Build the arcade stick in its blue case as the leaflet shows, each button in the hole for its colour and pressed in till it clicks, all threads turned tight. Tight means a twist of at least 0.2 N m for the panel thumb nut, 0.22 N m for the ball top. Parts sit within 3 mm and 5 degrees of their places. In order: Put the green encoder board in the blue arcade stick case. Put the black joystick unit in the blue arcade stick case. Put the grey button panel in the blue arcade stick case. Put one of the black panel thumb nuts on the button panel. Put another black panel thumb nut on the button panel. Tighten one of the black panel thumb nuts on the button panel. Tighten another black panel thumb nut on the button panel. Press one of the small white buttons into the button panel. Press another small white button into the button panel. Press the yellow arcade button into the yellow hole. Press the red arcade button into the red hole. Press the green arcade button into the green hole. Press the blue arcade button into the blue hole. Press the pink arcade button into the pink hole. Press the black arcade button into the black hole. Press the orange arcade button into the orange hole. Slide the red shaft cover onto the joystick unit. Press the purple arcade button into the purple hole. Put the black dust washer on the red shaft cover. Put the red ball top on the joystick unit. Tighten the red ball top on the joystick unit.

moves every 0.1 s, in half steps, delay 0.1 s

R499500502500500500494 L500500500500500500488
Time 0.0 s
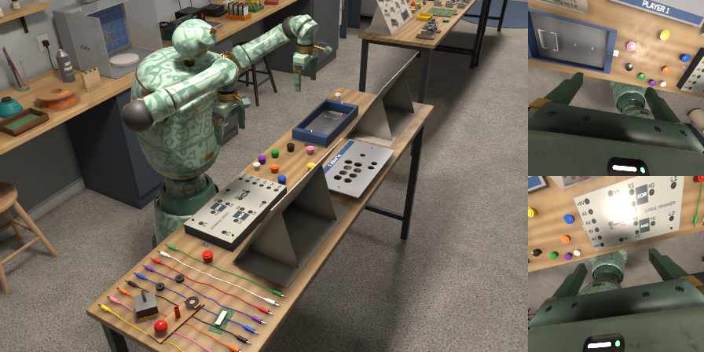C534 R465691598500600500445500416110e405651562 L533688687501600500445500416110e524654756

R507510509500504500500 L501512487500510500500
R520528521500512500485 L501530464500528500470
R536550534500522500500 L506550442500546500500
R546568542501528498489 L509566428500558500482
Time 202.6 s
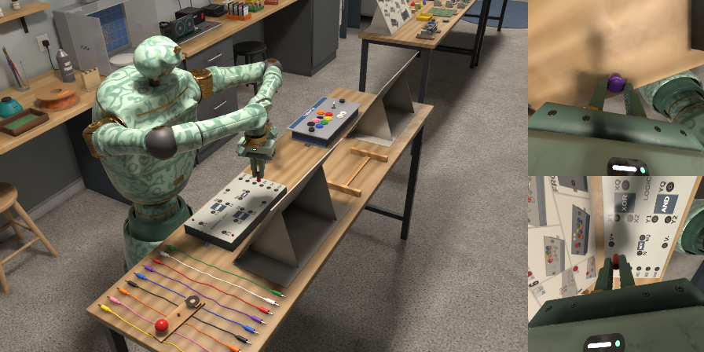C534 R486718579499600501404499529013e424663544 L489748656500600499407500463030e500688727

hold
L500500500
L500498500
hold
L497498501501500498470
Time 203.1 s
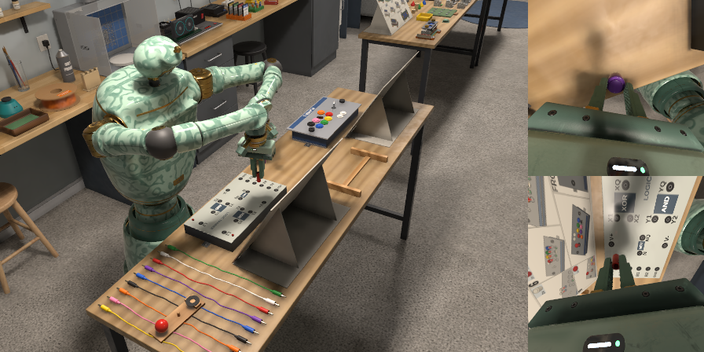C534 R486718579499600501404499529013e424663544 L489748656500600500407499463030e500688727

hold
L498498499500500500500
L500498500
L499494502
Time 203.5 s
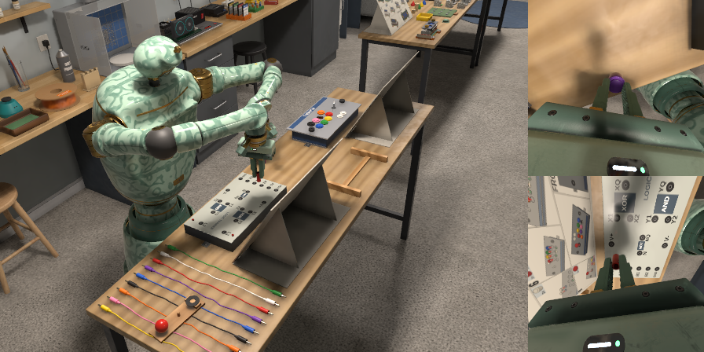C534 R486718579499600501404499529013e424663544 L489748656500600500407500463023e501687727

L502472505
L510450513
L535446537
L561452563
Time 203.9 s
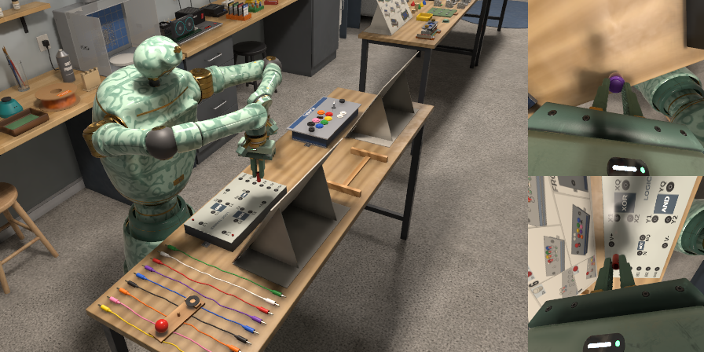C534 R486718579499600501404499529013e424663544 L490742657500600499407500463023e500685729

L576466580
L582476586
L583480589
L585480590
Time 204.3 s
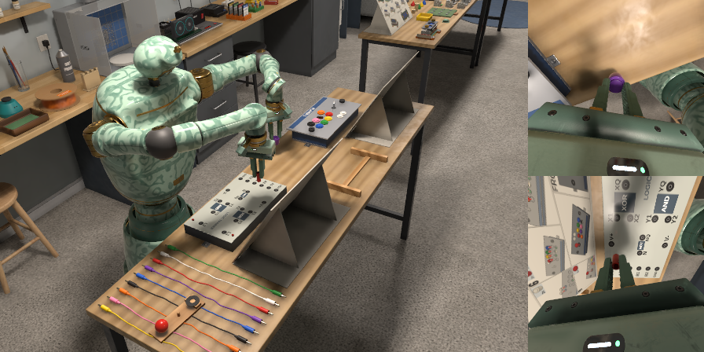C534 R486718579499600501404499529013e424663544 L505734673500600499407499463023e489683744

L587482591
L585482590
L584482592
L584480592
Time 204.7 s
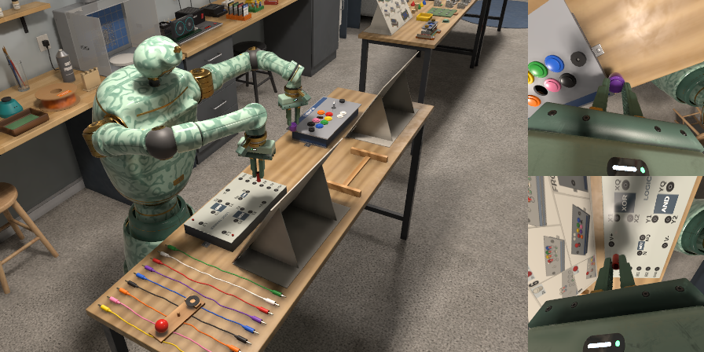C534 R486718579499600501404499529013e424663544 L523730692499600499407499463023e482683751

L585482590
L584484587
L578494581
L567506570
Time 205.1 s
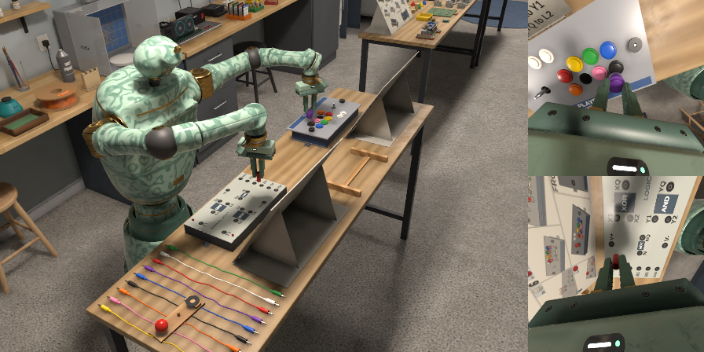C534 R486718579500600501404499529013e424663544 L541726711499600499407499463023e482683751

L543524548
L521536523
L505528509
hold
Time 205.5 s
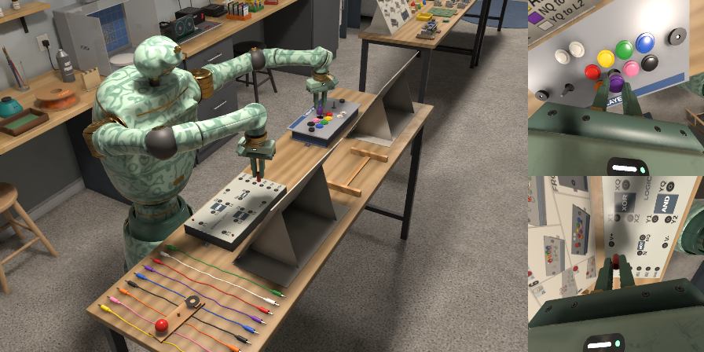C534 R486718579499600501404499529013e424663544 L551731721499600500407499463023e485684749

hold
hold
L500500500
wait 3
L500506500
L500514500
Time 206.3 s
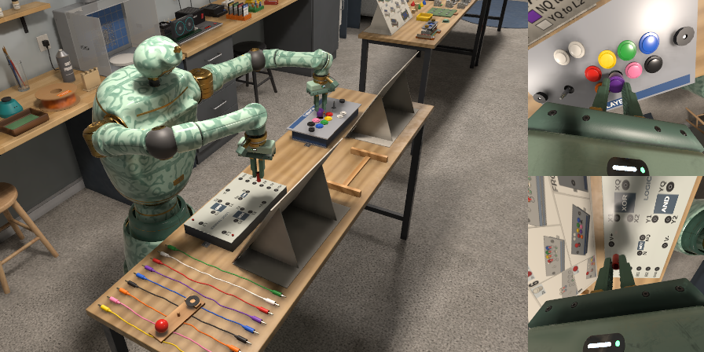C534 R486718579499600501404499529013e424663544 L551732721500600500407500463023e485684749

L500520500
L497522501
L497522501
L500522500
